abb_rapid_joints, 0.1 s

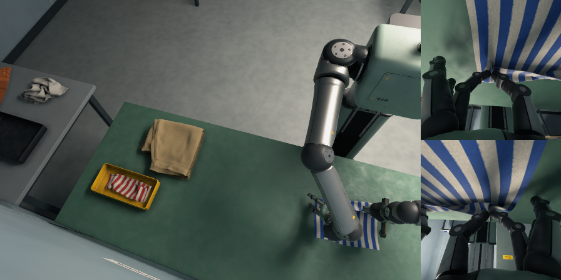R joints 81 2 -128 60 -71 46 -130, 411 -70 41, -64 4 -76, 6 -99 -10, 0, tips 0 -12 146, 23 77 145, 0 5 148, -23 88 141. L joints 82 22 -117 100 -64 2 -100, 383 102 33, -26 -1 -97, 5 -100 -1, 0, tips 0 10 146, 23 -85 142, 0 -7 147, -23 -77 145. Torso joints 822. Base. Camera 844 -341 1280, -41 -24 -88, -34 93 -10
T_ROB_R: MoveAbsJ [80.6,2.1,-128.2,60.3,-71.2,45.5,-130.3], vmax, fine, tool0;
T_ROB_R: g_MoveTo 0.0;
T_ROB_R: Set_thumb [0.0,-11.7,146.0];
T_ROB_R: Set_index [23.0,76.9,145.1];
T_ROB_R: Set_middle [0.0,5.2,147.8];
T_ROB_R: Set_ring [-23.0,88.2,140.6];
T_ROB_L: MoveAbsJ [81.8,22.2,-117.4,99.9,-64.0,1.7,-100.3], vmax, fine, tool0;
T_ROB_L: g_MoveTo 0.0;
T_ROB_L: Set_thumb [0.0,9.6,145.9];
T_ROB_L: Set_index [23.0,-85.2,142.3];
T_ROB_L: Set_middle [0.0,-7.0,147.4];
T_ROB_L: Set_ring [-23.0,-77.1,145.0];
Set_torso [822.2];
Set_base [0.0,0.0,0.0];

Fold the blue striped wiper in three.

T_ROB_R: Set_thumb [0.0,4.9,138.3];
T_ROB_R: Set_index [23.0,77.0,145.1];
T_ROB_R: Set_middle [0.0,-18.9,134.8];
T_ROB_R: Set_ring [-23.0,88.7,140.3];
T_ROB_L: MoveAbsJ [83.1,24.2,-117.4,107.5,-63.3,-7.3,-94.6], vmax, fine, tool0;
T_ROB_L: Set_thumb [0.0,-21.0,127.1];
T_ROB_L: Set_index [23.0,-85.0,142.4];
T_ROB_L: Set_middle [0.0,34.4,116.1];
T_ROB_L: Set_ring [-23.0,-77.2,144.9];
